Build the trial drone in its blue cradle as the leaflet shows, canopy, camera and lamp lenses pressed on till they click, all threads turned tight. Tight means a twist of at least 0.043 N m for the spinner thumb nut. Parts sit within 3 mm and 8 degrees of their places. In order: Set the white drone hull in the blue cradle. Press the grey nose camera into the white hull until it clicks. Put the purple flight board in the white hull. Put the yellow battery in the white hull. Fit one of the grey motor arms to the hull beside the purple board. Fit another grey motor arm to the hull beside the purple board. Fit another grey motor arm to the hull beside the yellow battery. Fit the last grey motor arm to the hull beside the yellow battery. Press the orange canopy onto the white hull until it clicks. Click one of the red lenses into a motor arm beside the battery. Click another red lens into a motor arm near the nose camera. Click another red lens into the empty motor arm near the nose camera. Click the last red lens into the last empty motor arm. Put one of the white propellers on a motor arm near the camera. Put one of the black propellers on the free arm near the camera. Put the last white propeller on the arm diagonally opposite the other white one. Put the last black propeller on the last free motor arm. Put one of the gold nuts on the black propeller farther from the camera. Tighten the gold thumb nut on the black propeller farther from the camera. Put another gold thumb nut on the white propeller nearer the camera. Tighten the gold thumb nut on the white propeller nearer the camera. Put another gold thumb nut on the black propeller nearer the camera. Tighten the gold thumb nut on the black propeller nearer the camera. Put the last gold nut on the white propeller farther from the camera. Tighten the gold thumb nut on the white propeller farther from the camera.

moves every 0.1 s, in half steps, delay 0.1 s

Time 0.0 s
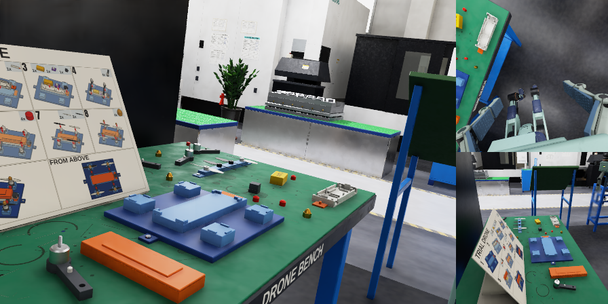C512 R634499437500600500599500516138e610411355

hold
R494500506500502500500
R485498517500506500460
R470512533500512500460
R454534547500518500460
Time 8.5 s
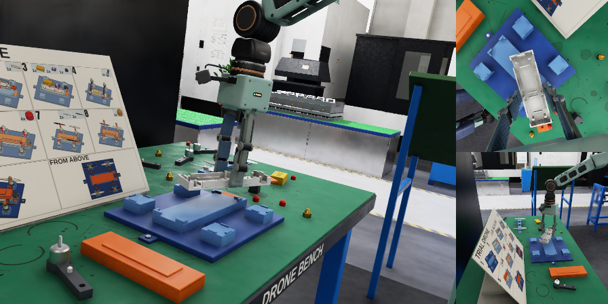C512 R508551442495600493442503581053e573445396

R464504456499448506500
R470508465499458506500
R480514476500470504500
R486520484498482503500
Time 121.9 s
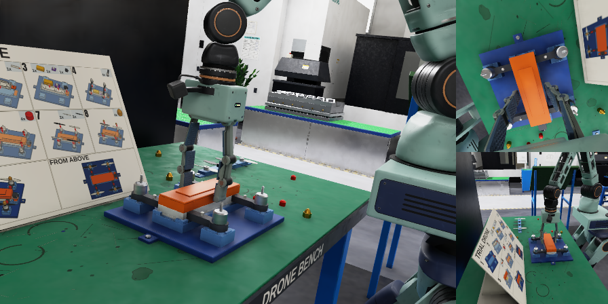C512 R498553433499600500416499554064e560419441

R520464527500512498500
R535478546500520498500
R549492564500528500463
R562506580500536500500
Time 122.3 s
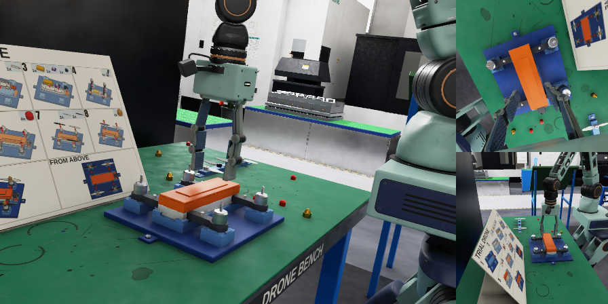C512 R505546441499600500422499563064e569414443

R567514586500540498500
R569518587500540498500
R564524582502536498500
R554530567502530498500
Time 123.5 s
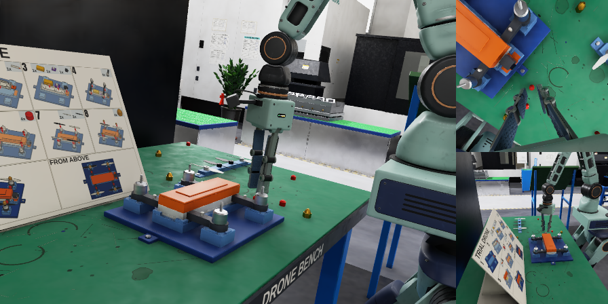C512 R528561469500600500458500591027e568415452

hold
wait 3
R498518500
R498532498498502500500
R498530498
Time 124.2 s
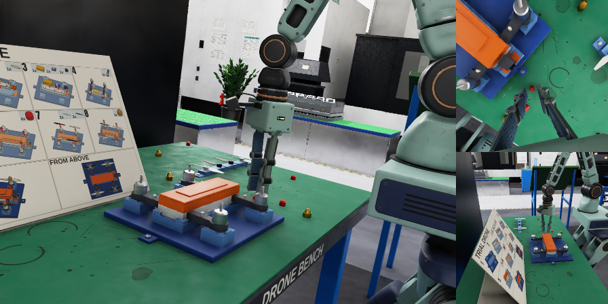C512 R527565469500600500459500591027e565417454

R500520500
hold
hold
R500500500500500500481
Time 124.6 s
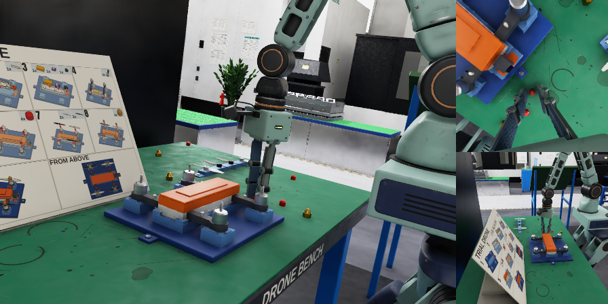C512 R527567469500600500459500591027e563418455

hold
hold
hold
hold
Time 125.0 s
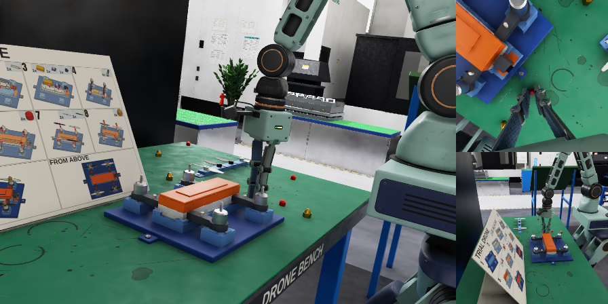C512 R527567469500600500459500591013e563418455

hold
R500500500500500500495
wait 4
R500478498
R497454494
R494438483500506500500
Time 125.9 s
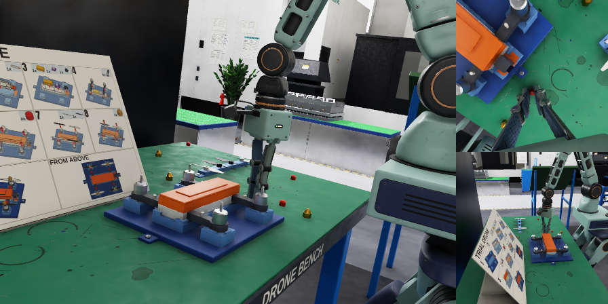C512 R527564469500600500459500591013e567416453

R483434468500512500500
R474444445500516500500
R463460424500522500500
R455474407500530498500
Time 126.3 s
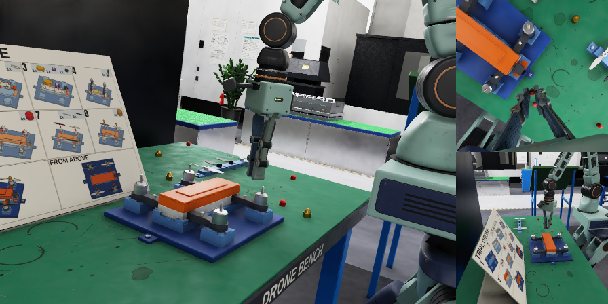C512 R523551460499600500469499595013e576412445

R451482396498534498500
R450486392498534500500
R450486392498532502500
R451486394498532500500
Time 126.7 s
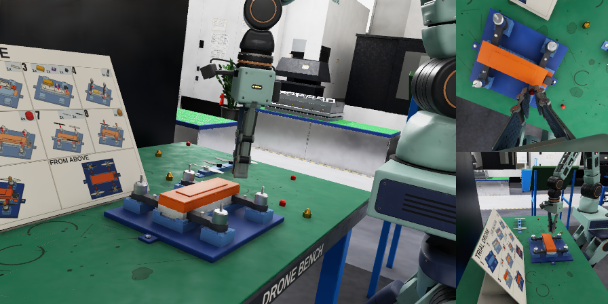C512 R512546437500600501493499600013e571413438

R452490400498532500500
R460502415498528500500
R468514432498522502500
R477530455498514502500
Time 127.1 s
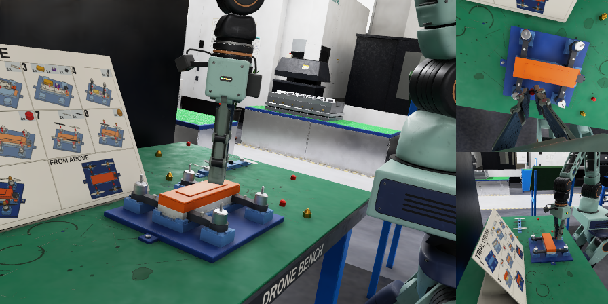C512 R502546417500600500515500599013e564417431

R488538475498508500500e471518480
R495534491e480514485
R498522498e489508493
R500510502e494502501
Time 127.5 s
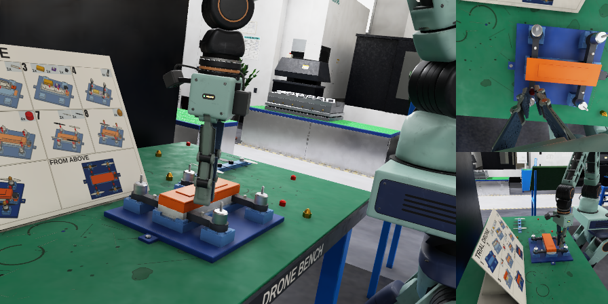C512 R499553411500600500521500598013e558420427

R500504502
hold
hold
hold
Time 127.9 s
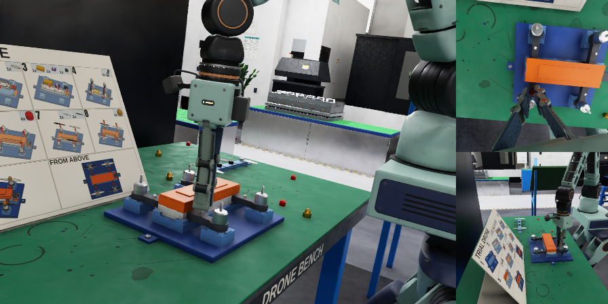C512 R500554412500600500521500598013e558420428

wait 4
R500502500
R500506500500502502500
R500510498
R500512500
R500512500
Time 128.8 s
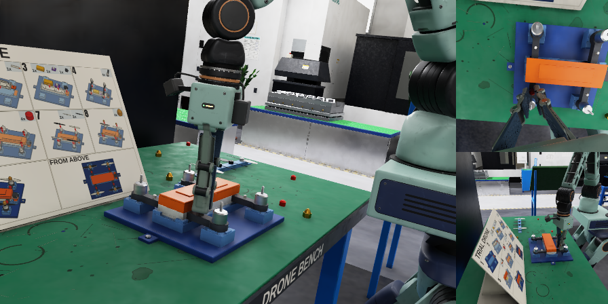C512 R499555411499600500521500598013e557421427

R500510500
R500510500
R500512500
R500516500
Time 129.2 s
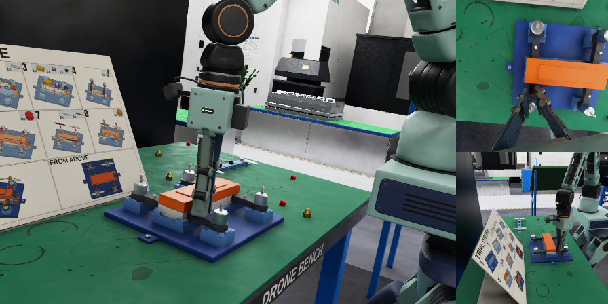C512 R499557412499600500521501598013e556421427

R500520500
R500522500
R498500500
R500500500
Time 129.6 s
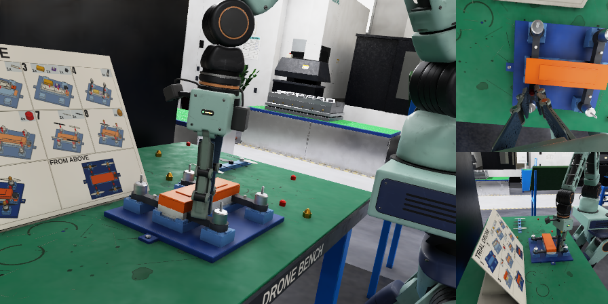C512 R499557411499600500521500598013e556422427

hold
hold
hold
hold
R500500500500500500510
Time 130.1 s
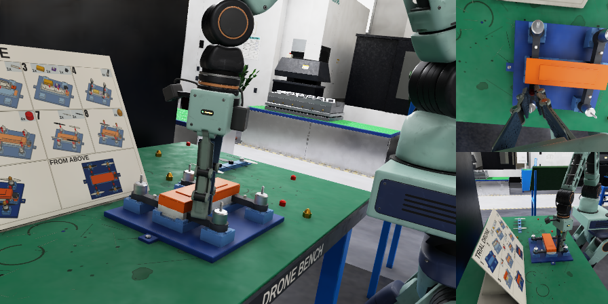C512 R499557411499600500521500598013e556422427

R500500500500500500508
hold
hold
R500500500
R502480502
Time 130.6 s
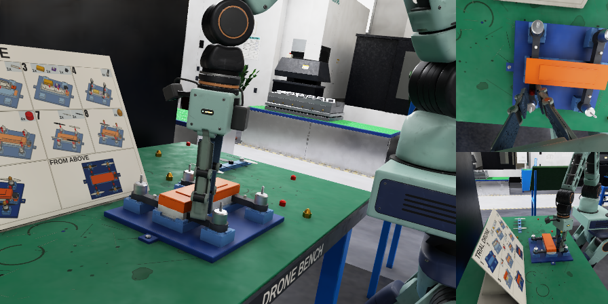C512 R499557412499600500521500598021e556422427

R505458505
R515450520500502498500
R528454539499502496506
R547468564497504494500
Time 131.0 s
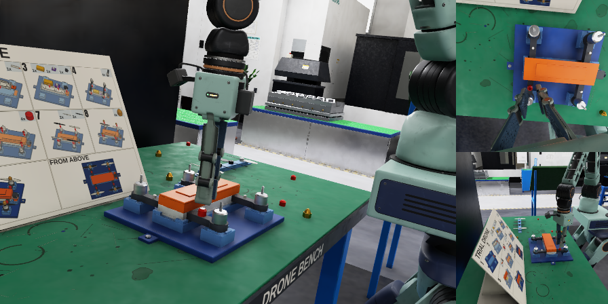C512 R502548415500600500522500597021e564417431

R567482588497506492500
R574492599499508490500
R577496602499508490500
R577498604499508490500
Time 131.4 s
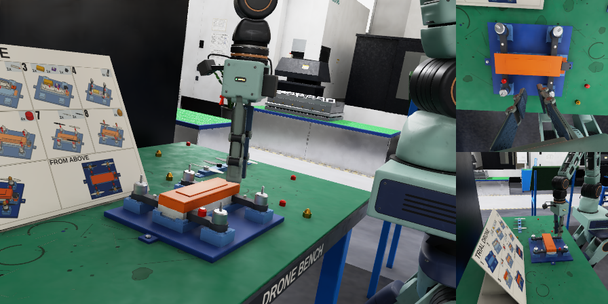C512 R517545434505600497527501596027e576412438

R577498602499508490500
R574502599499506490500
R572506595501506490500
R558522579501506492500
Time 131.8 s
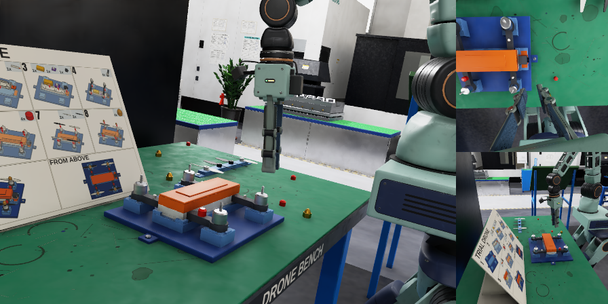C512 R534545456511599494532502595027e583410444

R543542559501504494500
R528558539
R513560520502500498500
R507548507
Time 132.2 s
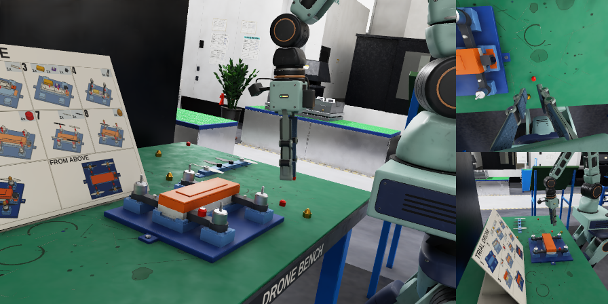C512 R542554467514599493535501594027e573413448

R502532502
R500514500502500500500
hold
hold
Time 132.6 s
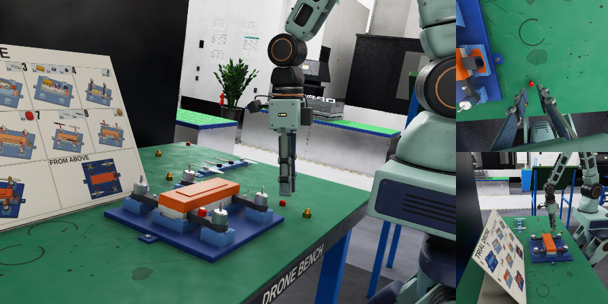C512 R543560467515599494535500594027e569415450

hold
hold
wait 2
R498512502
R498526502500502502500
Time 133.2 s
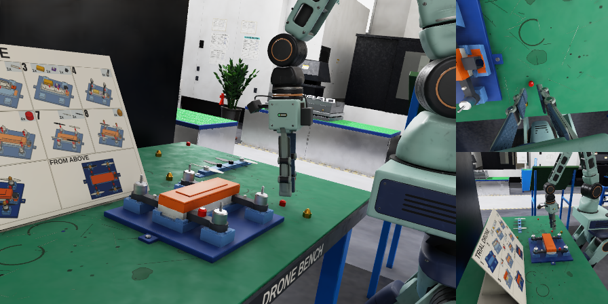C512 R543561468515599494535500594027e568415450

R498528500
R500524500
R500516500
R500510500
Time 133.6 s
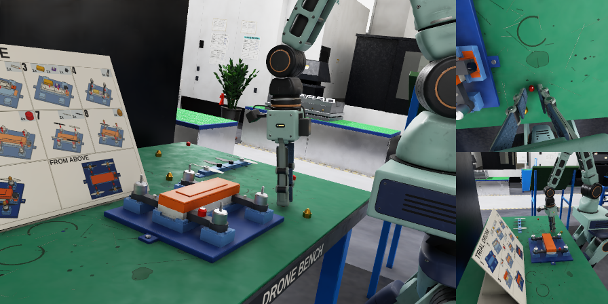C512 R542567468514599494536500593027e563418452

hold
hold
R500502500500500500481
hold
hold
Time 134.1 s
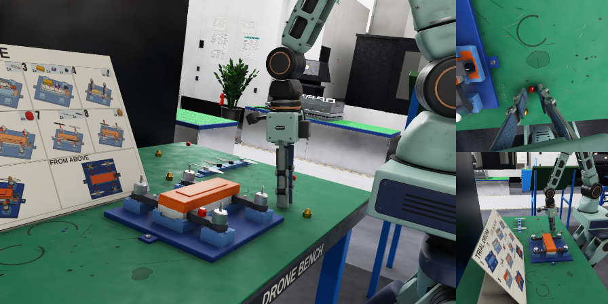C512 R542567468514599495536500593026e563418452

hold
hold
hold
R500500500500500500495
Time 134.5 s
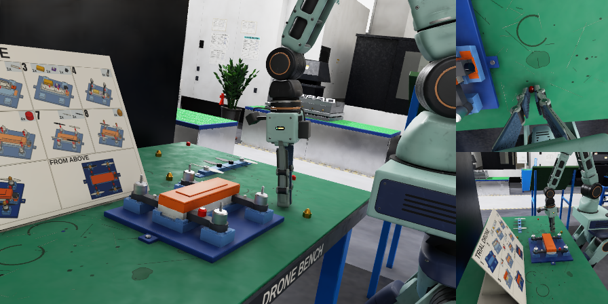C512 R542567468514599494536500593013e563418452

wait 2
R495474497
R488448488500502500500
R473436465500508500500
R451434442500512498500
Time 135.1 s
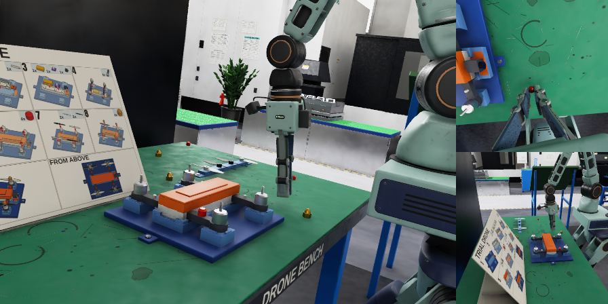C512 R539558464513599494538500592013e571414447

R437440424500514498500
R429452415498518500500
R437470422498516500500
R446486435498514500500
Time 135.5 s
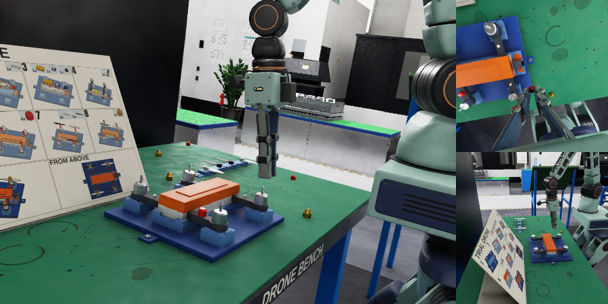C512 R525547448513599493549499587013e573413441

R461512455498510500500
R476530471498506500500
R488534488
R497524496
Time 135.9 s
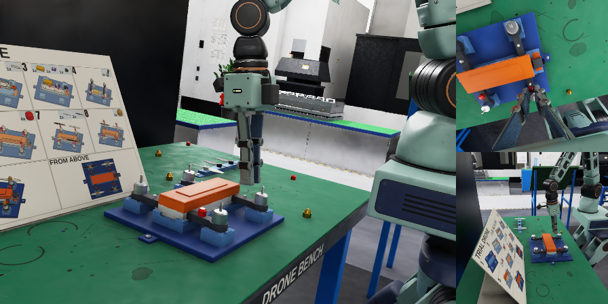C512 R519552441513599492553500585013e566416440

R500512500
hold
hold
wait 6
R500504500
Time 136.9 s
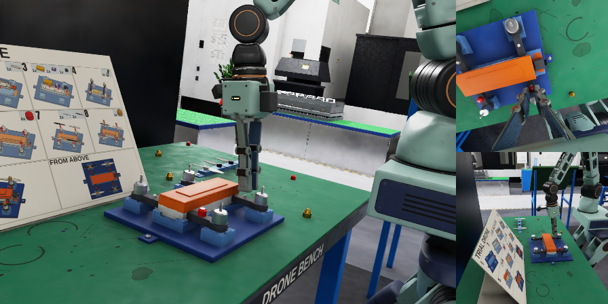C512 R519553441513599492553500585013e565416440

R500508500
R502510500e493502493
R502510500
R500512500
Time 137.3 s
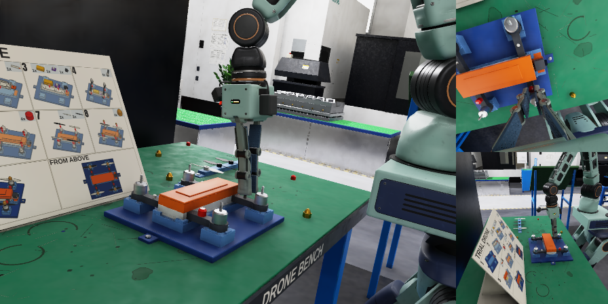C512 R519555441513599492553500585013e563417439

R500512500
R500510500
R500510500
R500516500
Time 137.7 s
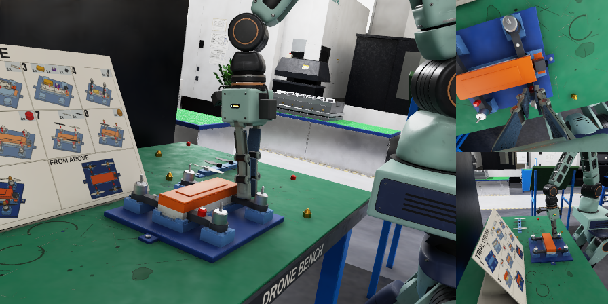C512 R519557441513599492553500585013e562417439

R500520500
R498500500
R500500500
hold
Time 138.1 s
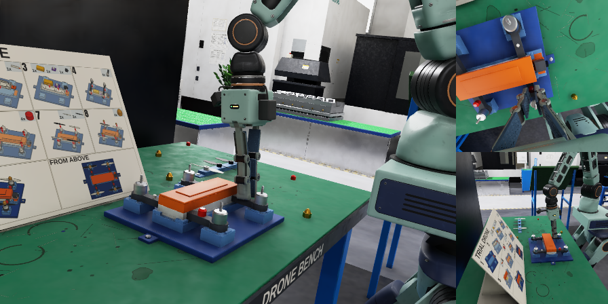C512 R519557441513599492553500585013e562417439

hold
hold
hold
R500500500500500500510
R500500500500500500508
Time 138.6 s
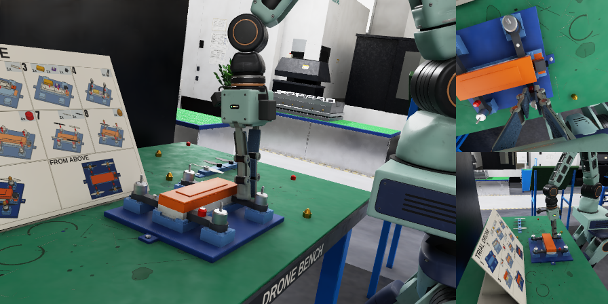C512 R519557441513599492553500585014e562417439

hold
hold
hold
R502484502
R503460504
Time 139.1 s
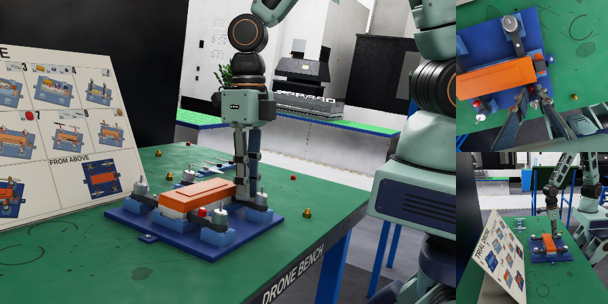C512 R519557441513599492553500585021e563417439

R508452517500500502500
R515458536502502502506
R528476567502502502500
R540494595503502504500
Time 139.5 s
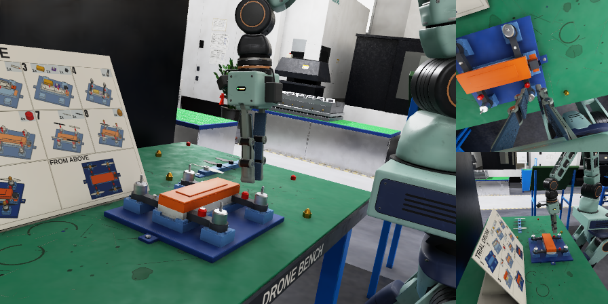C512 R522547446511599492554500584026e573413441

R548506608503502504500
R550512612505502503500
R550514614505502503500
R551516620505502503500
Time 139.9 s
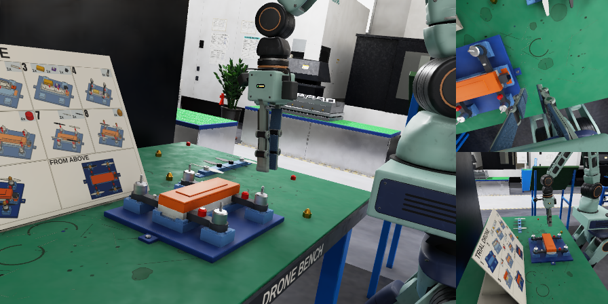C512 R532549470508599494555501583027e576412448

R551516620505502505500
R551516618505502505500
R551514616506502503500
R551514618506502503500
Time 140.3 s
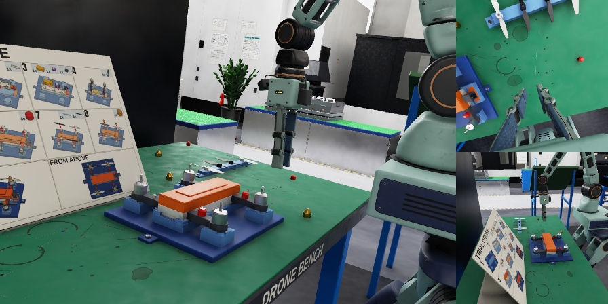C512 R544552496504600496557501582027e575414457

R548516614505502505500
R545518603505502505500
R536520582505502503500
R527524563504502501500
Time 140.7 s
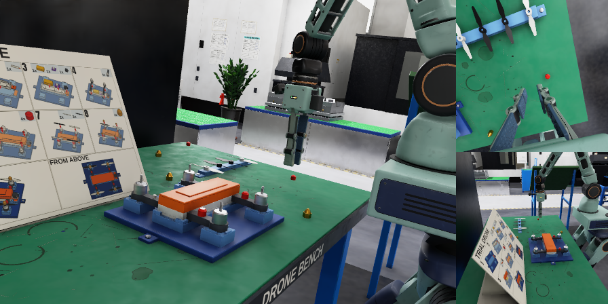C512 R555555519500600498558501582027e574418470

R515526538
R506522515
R500514502
hold
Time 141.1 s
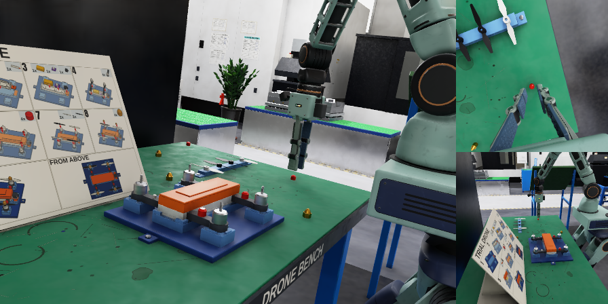C512 R558560526500600499558501581027e572421476

hold
hold
R500500500
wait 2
R498512500
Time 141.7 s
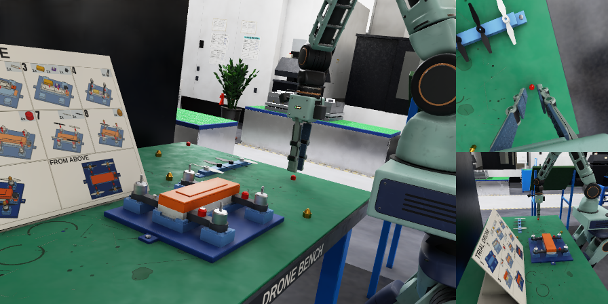C512 R558561526500600500558500581027e572421475

R498524502502500500500
R498526502
R498522500
R500516500
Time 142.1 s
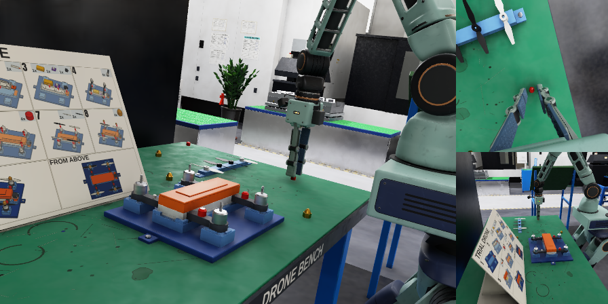C512 R557565527500600500558499581027e570424479

R500508500
hold
R500502500
R500502500500500500481
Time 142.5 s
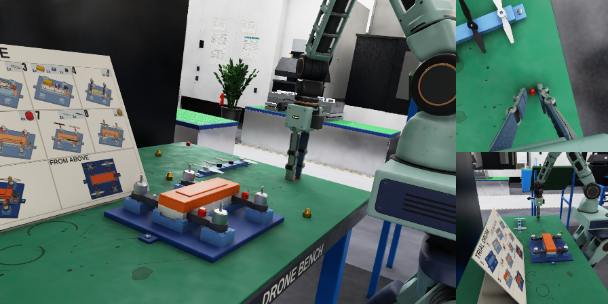C512 R557567527500600501558499581027e570424479

hold
hold
hold
hold
